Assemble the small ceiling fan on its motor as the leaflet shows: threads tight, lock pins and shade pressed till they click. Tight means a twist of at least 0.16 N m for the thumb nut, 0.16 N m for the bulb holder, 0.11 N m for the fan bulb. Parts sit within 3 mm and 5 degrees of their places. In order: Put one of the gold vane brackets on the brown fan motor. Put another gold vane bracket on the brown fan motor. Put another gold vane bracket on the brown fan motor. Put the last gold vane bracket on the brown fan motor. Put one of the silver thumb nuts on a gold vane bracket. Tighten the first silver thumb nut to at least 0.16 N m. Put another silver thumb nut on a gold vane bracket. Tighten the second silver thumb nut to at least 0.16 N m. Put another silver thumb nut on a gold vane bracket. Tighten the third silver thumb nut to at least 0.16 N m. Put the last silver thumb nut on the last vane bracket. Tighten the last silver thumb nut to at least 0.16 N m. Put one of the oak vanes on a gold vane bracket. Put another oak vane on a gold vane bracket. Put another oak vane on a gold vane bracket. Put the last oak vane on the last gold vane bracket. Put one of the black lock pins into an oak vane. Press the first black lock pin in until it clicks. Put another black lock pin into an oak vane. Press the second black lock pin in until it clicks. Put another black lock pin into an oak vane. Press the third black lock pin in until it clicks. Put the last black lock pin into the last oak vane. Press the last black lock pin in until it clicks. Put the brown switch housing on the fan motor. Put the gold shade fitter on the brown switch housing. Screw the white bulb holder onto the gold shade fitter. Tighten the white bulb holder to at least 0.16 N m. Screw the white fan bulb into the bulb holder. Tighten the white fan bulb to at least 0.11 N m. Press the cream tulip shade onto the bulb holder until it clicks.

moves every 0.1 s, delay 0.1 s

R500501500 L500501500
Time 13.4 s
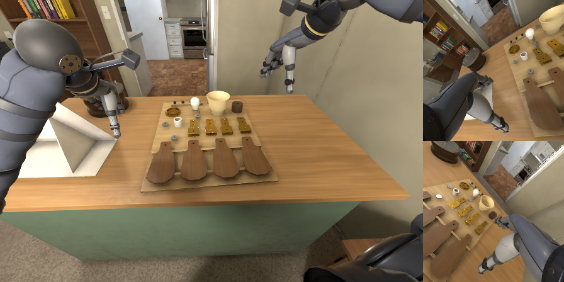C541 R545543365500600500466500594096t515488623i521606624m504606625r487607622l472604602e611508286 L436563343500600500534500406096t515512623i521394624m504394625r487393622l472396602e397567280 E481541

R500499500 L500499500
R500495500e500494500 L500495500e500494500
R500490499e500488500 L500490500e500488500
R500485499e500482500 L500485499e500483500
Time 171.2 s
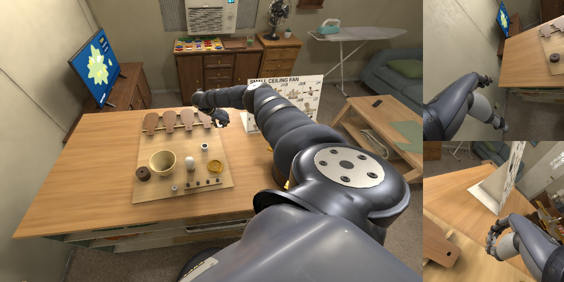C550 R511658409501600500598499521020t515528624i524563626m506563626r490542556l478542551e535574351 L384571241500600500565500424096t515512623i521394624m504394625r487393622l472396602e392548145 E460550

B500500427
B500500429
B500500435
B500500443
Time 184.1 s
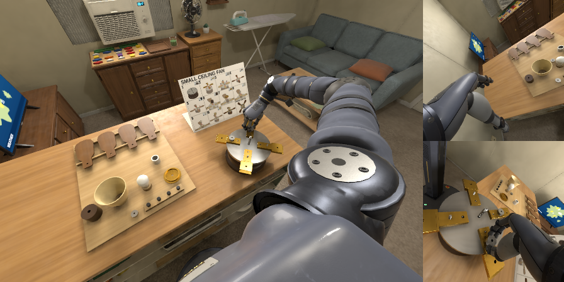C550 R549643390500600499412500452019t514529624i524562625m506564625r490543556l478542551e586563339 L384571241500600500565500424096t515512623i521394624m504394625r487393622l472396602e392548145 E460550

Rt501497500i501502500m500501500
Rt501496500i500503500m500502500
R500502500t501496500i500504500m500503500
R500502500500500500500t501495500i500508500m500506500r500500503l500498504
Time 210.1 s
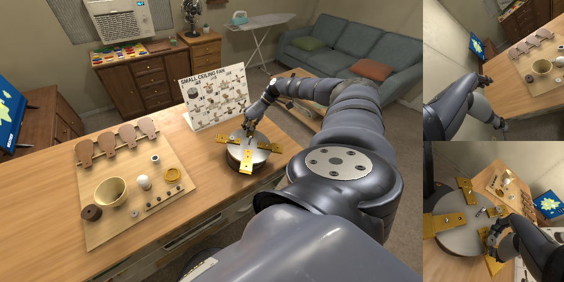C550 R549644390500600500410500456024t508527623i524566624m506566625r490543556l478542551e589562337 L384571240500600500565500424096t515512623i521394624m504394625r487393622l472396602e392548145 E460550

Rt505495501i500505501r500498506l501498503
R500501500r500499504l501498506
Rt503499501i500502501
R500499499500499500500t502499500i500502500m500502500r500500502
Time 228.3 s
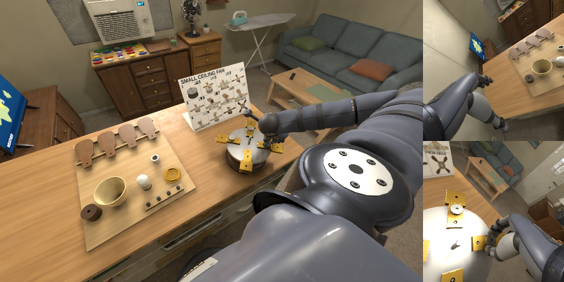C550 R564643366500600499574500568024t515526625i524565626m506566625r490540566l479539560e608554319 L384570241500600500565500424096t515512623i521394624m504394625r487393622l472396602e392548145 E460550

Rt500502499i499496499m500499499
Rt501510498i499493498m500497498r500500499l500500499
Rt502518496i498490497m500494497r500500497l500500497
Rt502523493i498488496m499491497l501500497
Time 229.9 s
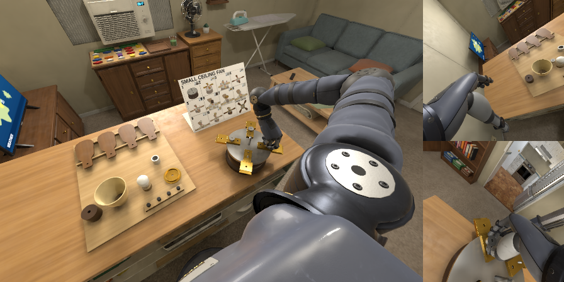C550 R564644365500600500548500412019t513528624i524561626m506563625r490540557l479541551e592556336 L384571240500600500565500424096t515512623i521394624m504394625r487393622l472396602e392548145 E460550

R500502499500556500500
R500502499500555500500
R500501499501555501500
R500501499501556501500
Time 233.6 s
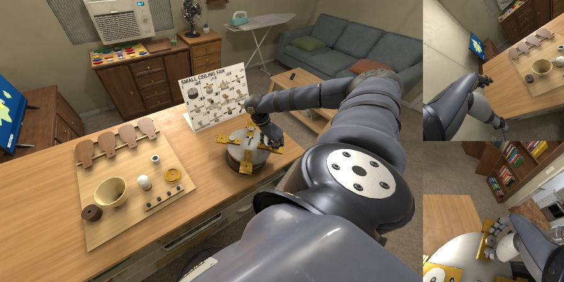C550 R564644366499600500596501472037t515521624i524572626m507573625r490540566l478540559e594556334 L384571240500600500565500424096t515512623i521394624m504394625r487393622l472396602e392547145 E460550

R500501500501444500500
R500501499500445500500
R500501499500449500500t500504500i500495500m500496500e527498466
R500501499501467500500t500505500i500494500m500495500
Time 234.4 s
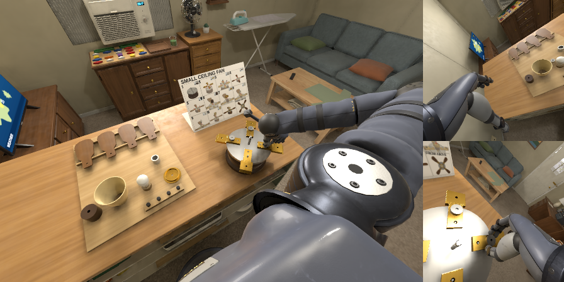C550 R564643366500600500574500568024t515527624i524565626m507566625r490540566l478540559e608554319 L384570240500600500565500424096t515512623i521394624m504394625r487393622l472396602e392548145 E460550

Rt500501500i500497499m500499500
Rt501508498i499494498m500497498r500500499
Rt502515496i499490498m499493497r500500497l501500497
Rt501514496
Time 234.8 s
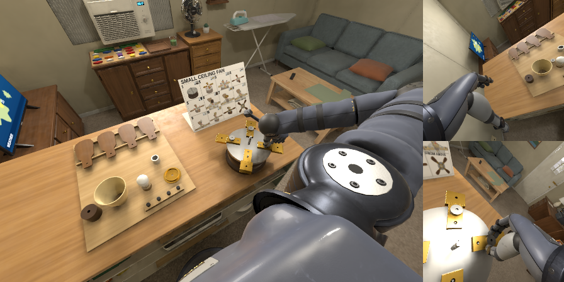C550 R564643366500600500574500567021t515528624i524563626m507565625r490540565l478540559e608554319 L384570240500600500565500424096t515512623i521394624m504394625r487393622l472396602e392548145 E460550

R500501500500504500500t501514496r500500497
R500502500500523500500t501515496i498491498m500493498r500500497l500500498
R501502500500544500500i498491497m500494498l500500498
R501502500499554500500t502515496r500500497l500501498
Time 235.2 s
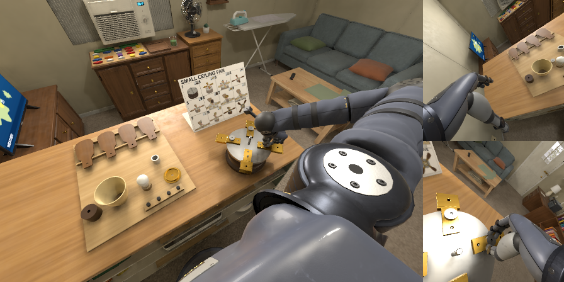C550 R564643366500600500588500548019t514529624i525562626m506563625r491540561l479540555e606554322 L384570241500600500565500424096t515512623i521394624m504394625r487393622l472396602e392548145 E460550

R501502500499556500500t502517495i498490497m500494498r500500497l501501498e476501526
R501502499500556500500t503519494i497489497m500493497l500501498
R501502499500556500500t504520494m500492497r499501498l500501498
R501502499499556500500i497489496r499501498e488499511
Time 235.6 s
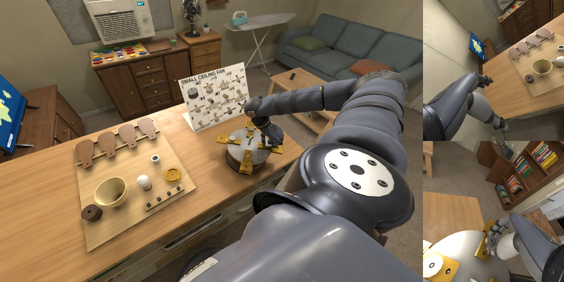C550 R565644366500600501594500467019t514529624i524562626m506562625r491540558l479541553e596556333 L384571240500600500565500424096t515512623i521394624m504394625r487393622l472396602e392547145 E460550

R501502499499556501500m500493497l500501498 Le499502500
R501502499500556501500r500501499
R501502499500556500500
R501502499500556500500
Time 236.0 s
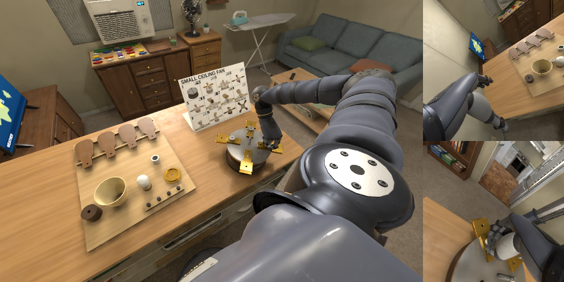C550 R564643365500600500538500408019t515528624i524562626m506562625r490541557l478542551e593556335 L384571240500600500565500424096t515512623i521394624m504394625r487393622l472396602e392548145 E460550

R501502499500556501500r500502499
R501502499501556501500
R501502499501555500500
R501502499500555500500
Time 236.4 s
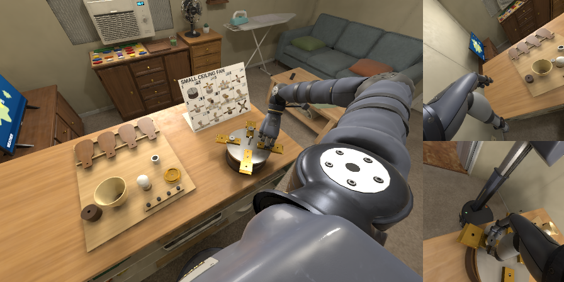C550 R564643365501600500457500410019t514528624i524562626m506562625r490543556l478542551e598556331 L384571240500600500565500424096t515512623i521394624m504394625r487393622l472396602e392548145 E460550

R501502499500556501500e528496466 Le499500500
R501502499501556501500
R501502499501552501500t503516495i499492497m500495498
R501502499501533500500t501505499i500497500m500498500
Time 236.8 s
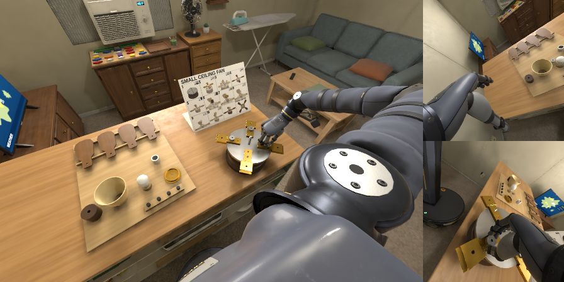C550 R564643365500600499404500471019t514529624i524562626m506563625r490543556l478542550e609553318 L384571240500600500565500424096t515512623i521394624m504394625r487393622l472396602e392547145 E460550

R501502499501512500500t500499500i500501500m500501500
Rt501497500i499502500m500501500
R500502500t501496500i499503499m500503499
Rt501496500i499504500m500504500
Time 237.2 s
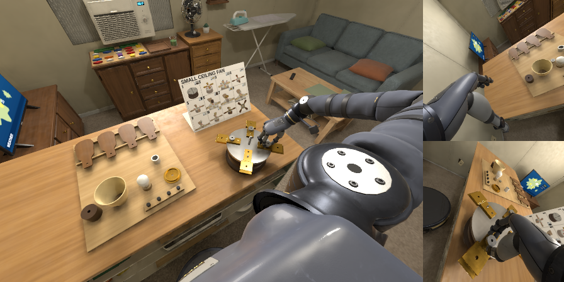C550 R564643365500600500400500490023t513526624i524564626m506565625r490543556l478542550e613552311 L384571240500600500565500424096t515512623i521394624m504394625r487393622l472396602e392547145 E460550

Rt501495500i500509500m500508500r500498504l500498504
Ri500507500m500505501r500499503l500499503
Rr500498507l501498506
Rm501501500r500499504l500499502
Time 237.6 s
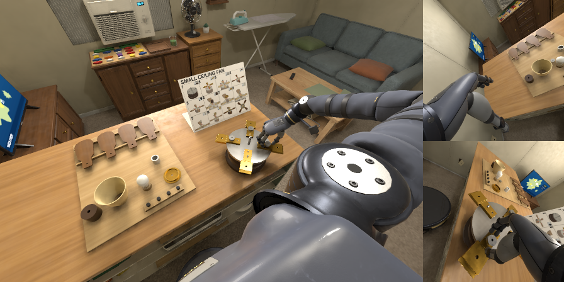C550 R564643365500600500401500490036t514522624i524573626m506572625r490542559l478541553e612552312 L384571240500600500565500424096t515512623i521394624m504394625r487393622l472396602e392547145 E460550

Rr500500504l500500502
Ri500499500r500500502l500500502
Rr500500502
Rr500500502
Rr500500502l500500502
R500501500500496500500r500499501
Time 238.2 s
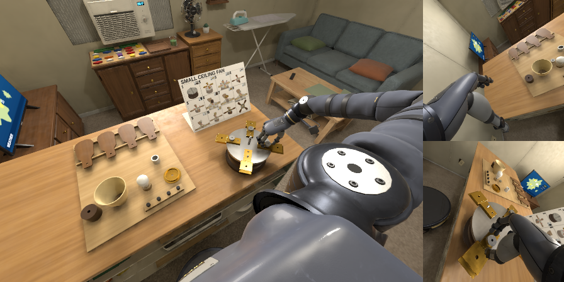C550 R564643365500600500401500490036t514521624i524572625m507573625r490541565l478540558e613552312 L384571240500600500565500424096t515512623i521394624m504394625r487393622l472396602e392547145 E460550

R500501499500477500500r500499501
R500502500500456500500
R500502501500446500500
R500501501500444499500
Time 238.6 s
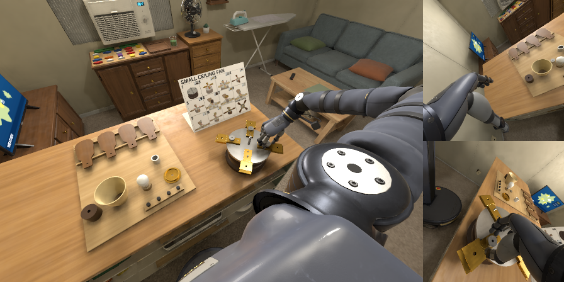C550 R564643365500600501409500458036t515521624i524572625m507573625r490540566l478540559e608553319 L384571241500600500565500424096t515512623i521394624m504394625r487393622l472396602e392547145 E460550

R500501500499444499500l501499500
R500501500499443499500e475504527
R500501500500443499500
R500501500500444499500
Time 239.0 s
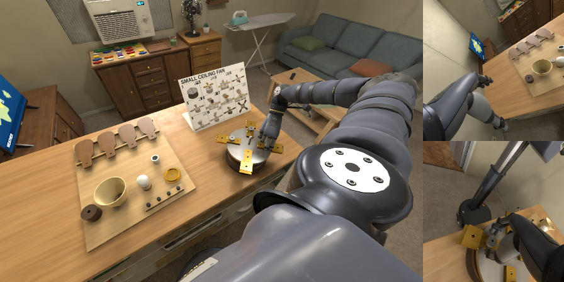C550 R564644365500600500471500404036t515521624i524572625m507573625r490540566l479539559e598556331 L384571240500600500565500424096t515512623i521394624m504394625r487393622l472396602e392547145 E460550

R500501500500444499500e488499512
R500501501500443499500
R500500501500443500500
R500501500500444500500
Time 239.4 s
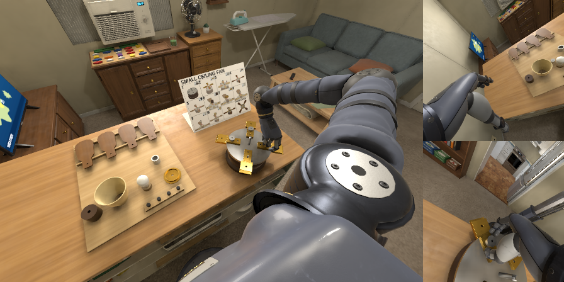C550 R565644365500600500552501414036t515521624i524572625m507573625r490540566l479539559e592556335 L384571240500600500565500424096t515512623i521394624m504394625r487393622l472396602e392547144 E460550

R500501500500444499500
R500501500500444499500
R500501500501445500500
R500501500501445500500
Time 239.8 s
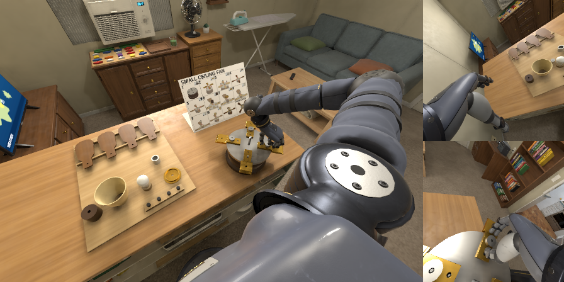C550 R565644366500600500598500482036t515521624i524572625m507573625r490540566l479539559e596556333 L384571240500600500565500424096t515512623i521394624m504394625r487393622l472396602e392547145 E460550

R500501499500444500500
R500501499500448500500t500504500i500495500m500496500e528499466 Le499500500
R500500499501468500500t500505500m500495500
R499501500501488500500i500494500m500495500
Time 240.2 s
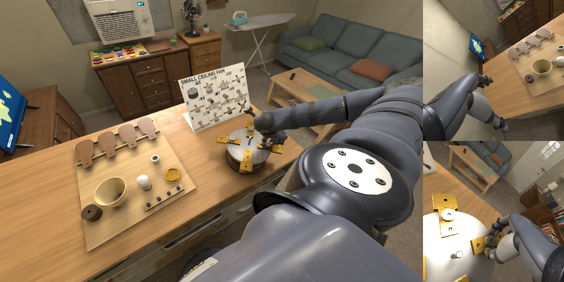C550 R565644366500600499580500560035t515522624i524571626m507572625r490540566l479539559e606554321 L384571241500600500565500424096t515512623i521394624m504394625r487393622l472396602e392547145 E460550

Rt500504500i500494500m500495500
Rt500504500i500494500m500495500
R500501500t500504500i500494500m500495500
Rt501499500i500500499m500495500
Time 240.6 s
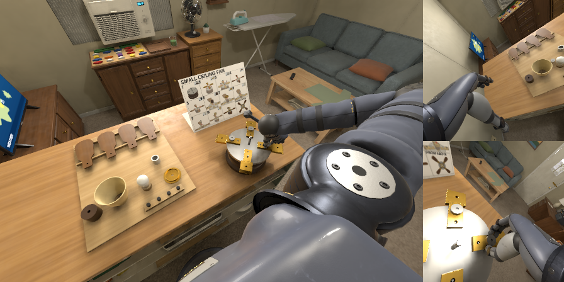C550 R564644366501600500573500568023t514527624i524564626m507565625r490540566l479539559e608554319 L384571240500600500565500424096t515512623i521394624m504394625r487393622l472396602e392547144 E460550

Rt501504499i499496499m500498499
Rt501512497i499492498m499496498r500500497l500501498
Rt501520494i498489497m499493496l501500497
R500501500500504500500t502520494i498488496r500500497l501500497
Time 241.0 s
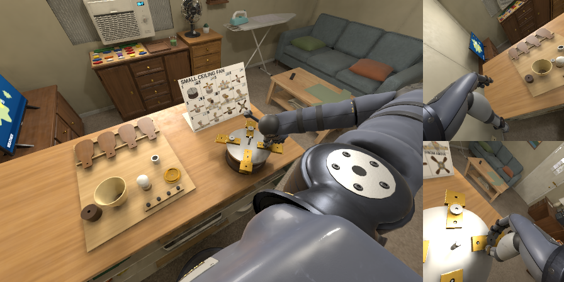C550 R564644366500600500574500568021t515527624i524563626m506563625r490540566l479539559e608554319 L384571240500600500565500424096t515512623i521394624m504394625r487393622l472396602e392547145 E460550

R500501500500524501500t502520494i498487496m500492497r500500497l501500497
R500501500500545501500r500500497
R500502500500554500500r500500497l500500498
R500502500499556499500r500500497l500500498
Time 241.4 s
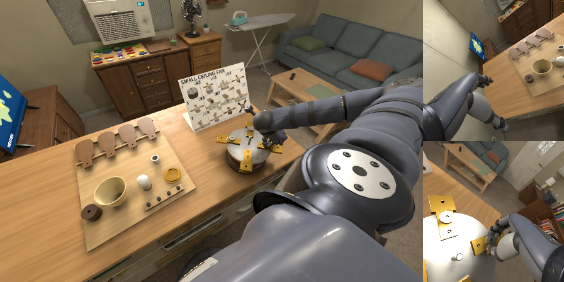C550 R564644366499600500592501539018t513528624i525562626m506562624r491540561l479539555e603555326 L384571241500600500565500424096t515512623i521394624m504394625r487393622l472396602e392547145 E460550

R501501500499556500500
R501501500499556500500t505520494r500501497l500501498
R501502500500556500500e488498512
R501502500500556500500 Le497503502
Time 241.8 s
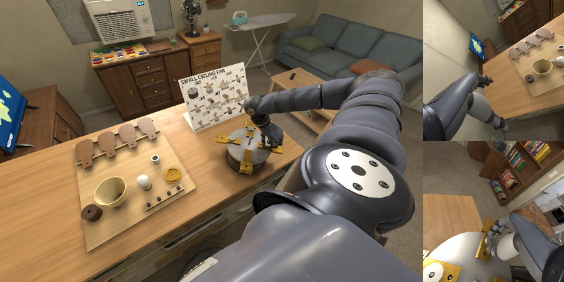C550 R565643365500600500591500458018t512528624i525562626m506562625r491540558l479540553e594556334 L384571240500600500565500424096t515512623i521394624m504394625r487393622l472396602e392547145 E460550

R501502500500556501500r499501499l500501499
R502502500500556501500
R502502500500556500500
R502502499500556500500t506521493r500502499l500501499
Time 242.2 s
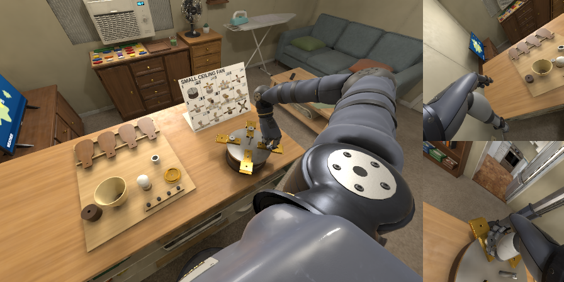C550 R564644365500600500529500404018t513528624i525562626m506561625r490541557l479541551e593556335 L384571240500600500565500424096t515512623i521394624m504394625r487393622l472396602e392548145 E460550

R502502499500556501500
R502502499500557501500
R502502499501557500500
R502502499501556500500
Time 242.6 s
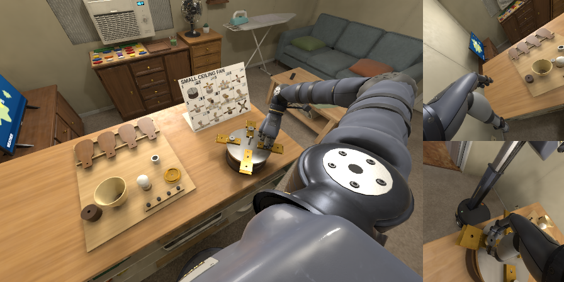C550 R564644365500600499448500415018t513528624i525562626m506561625r490543556l478542551e600555328 L384571240500600500565500424096t515512623i521394624m504394625r487393622l472396602e392547145 E460550

R502502498501556500500e530496460 Le499500500
R502502498501553500500t504516496i498491497m500495498
R502501498500533501500t501505499i499497499m500498499
R502501498500512501500t500499500i500501500m500501500
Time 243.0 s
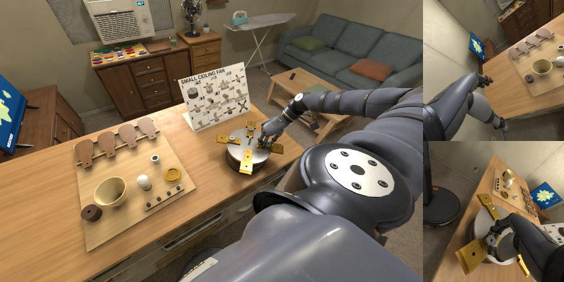C550 R564644366501600500402501480018t513528624i524562626m506561625r490543556l478542550e611553314 L384571240500600500565500424096t515512623i521394624m504394625r487393622l472396602e392547145 E460550

Rt501498500i500502500m500501500
Rt502497500i500503500m500503500
Rt501496500i500504500m500504500
Rt502493500i500509500m500509500r500498504l500498504
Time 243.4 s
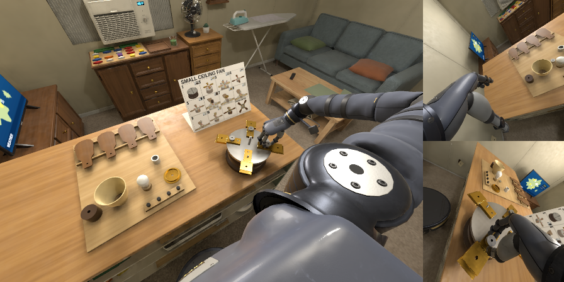C550 R564644365500600499400500490024t513525624i524564626m506564625r490543556l478542550e613553311 L384571240500600500565500424096t515512623i521394624m504394625r487393622l472396602e392547145 E460550

Rt501497500m500507500r500499504l500499503
Ri499505499r500498507l501498506
Rl500499502
Rr500500503l500500502
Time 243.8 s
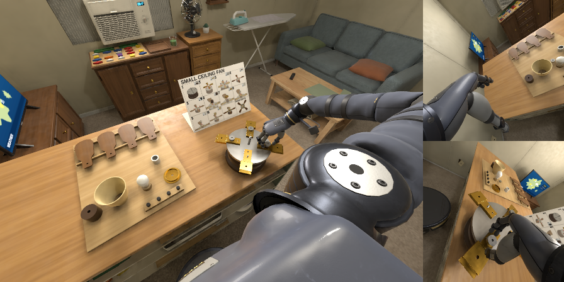C550 R564644365500600500400500490037t514521624i524573626m506572625r490541560l478540554e613553311 L384571240500600500565500424096t515512623i521394624m504394625r487393622l472396602e392548145 E460550

Rt501500500r500500502l500500502
Ri500499500r500500502
hold
Rr500500502l500500502
R500501500500496500500
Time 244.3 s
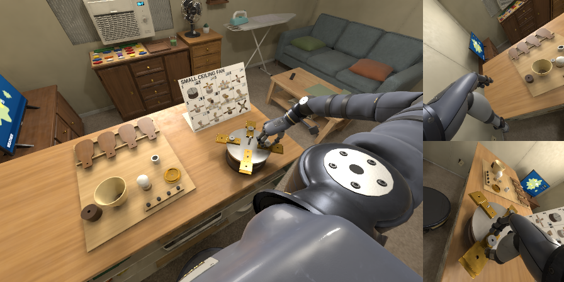C550 R564644365500600500400500490036t515521624i524572625m506573625r490540565l478539558e613553311 L384571240500600500565500424096t515512623i521394624m504394625r487393622l472396602e392547145 E460550

R500502500501477500500l501500501
R500502500501456500500
R500502501500446499500
R500501502500444499500
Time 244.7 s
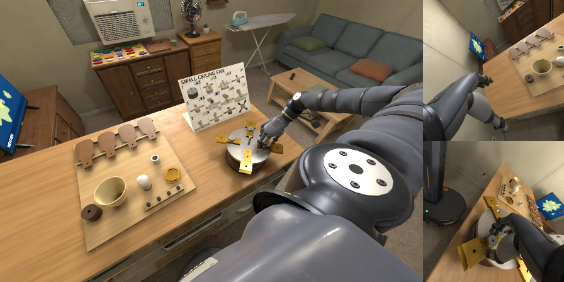C550 R564644365500600501414500449036t515521624i524572625m506573625r490541566l479539559e608553318 L384571241500600500565500424096t515512623i521394624m504394625r487393622l472396602e392548145 E460550

R500501501499443499500
R500501499499443499500
R500501499500444500500e479502521
R500500500500444500500
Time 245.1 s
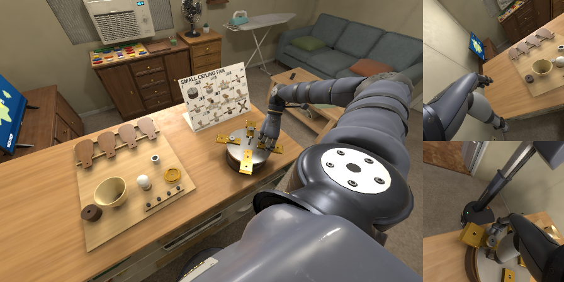C550 R565644365499600500481500402036t515521624i524572625m506573625r490541566l479539559e597556331 L384571240500600500565500424096t515512623i521394624m504394625r487393622l472396602e392548145 E460550

R500500501500443499500
R500501501500443499500
R500501500500444499500
R500501500500444499500
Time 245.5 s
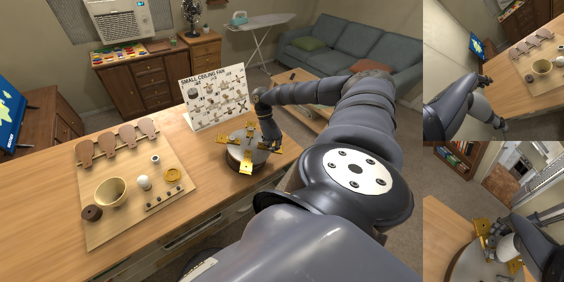C550 R565644365499600500561500421036t515521624i524572625m506573625r490541566l479539559e592556335 L384571240500600500565500424096t515512623i521394624m504394625r487393622l472396602e392547144 E460550

R500501500501444499500
R500501500501444500500
R500501500500444500500
R500501500500444500500
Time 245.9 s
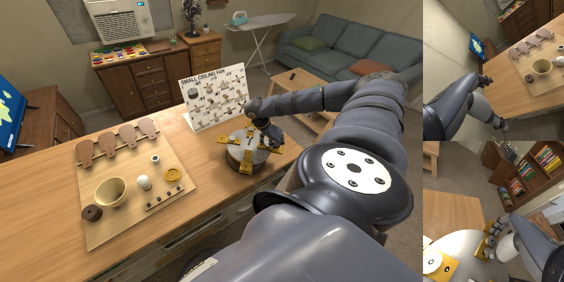C550 R565644366499600500600501493036t515521624i524572625m506573625r490541566l479539559e596556333 L384571240500600500565500424096t515512623i521394624m504394625r487393622l472396602e392547145 E460550

R499501500500445500500e527498470 Le499500500
R499501499501448500500t500504500i500497500m500496500 Le498503501
R499500499501467500500i500496500
Rt500504500m500496500
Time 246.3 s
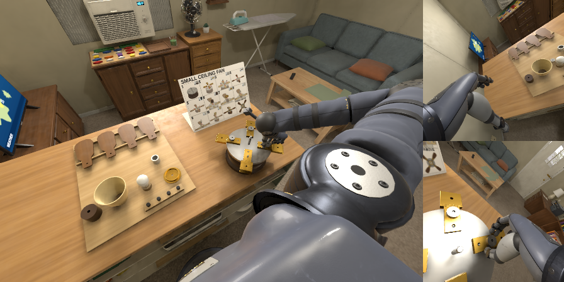C550 R564643366500600499576500565033t515523624i524570625m506571625r490541566l479539559e606554321 L384570241500600500565500424096t515512623i521394624m504394625r487393622l472396602e392547145 E460550

Rt500504500i500496500m500495500
hold
Rt500503500i500496500m500495500
Rt500499500i500496500m500495500
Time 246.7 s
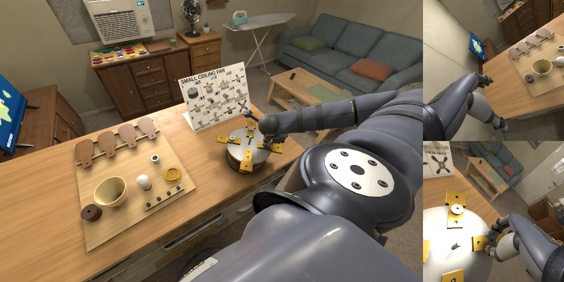C550 R564643366500600500574500568024t515527624i524566625m506565625r490541566l479539559e608554319 L384571240500600500565500424096t515512623i521394624m504394625r487393622l472396602e392547145 E460550

Rm500501500
Rm500501500
Rt500509498m500496498r500500499
Rt501515497i499495499m500492498r500500497l500500497
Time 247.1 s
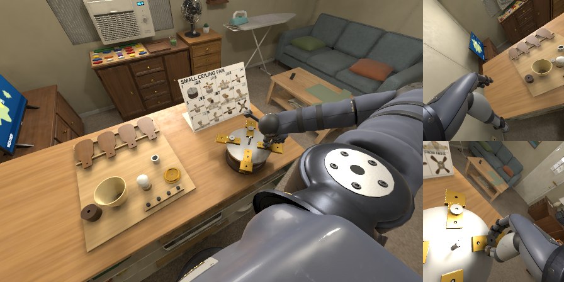C550 R564643366500600500574500567024t515525624i524563625m506565625r490541566l479539559e608554319 L384570240500600500565500424096t515512623i521394624m504394625r487393622l472396602e392547145 E460550

Rt500510498i499497499m500495498
R500501500500503500500t500510498i499495498m499495498r500500497
R501502500500523500500t500512497m499493497r500500497l501500498
R501502500500544500500i499494498l501501498
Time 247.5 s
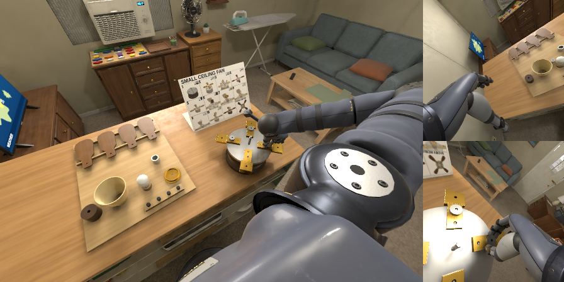C550 R564643366500600500578500563020t515528624i524563625m506563625r490540563l479540556e607554320 L384570240500600500565500424096t515512623i521394624m504394625r487393622l472396602e392547145 E460550

R501502500500554500500t501513497r500500497l501501498
R501502500499556500500t501514496r500500497l500500498e475500527
R501501499499556500500t502516495i499494498m500492497l500500498 Le498500501
R501502499500556500500t502518495i499493498r500501497l500500498
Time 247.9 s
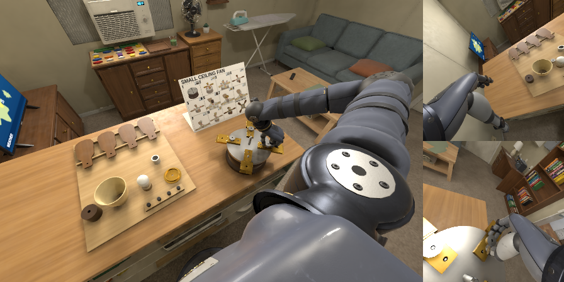C550 R565644366500600500599500488020t515528624i523562625m506563625r491540560l479540554e598556331 L384571240500600500565500424096t515512623i521394624m504394625r487393622l472396602e392547145 E460550

R501502499500556500500t502519494m500491497
R501501499499556500500l500501499e494499506
R501502499499556500500i499493498r499501499l500501499
R501502499500556501500
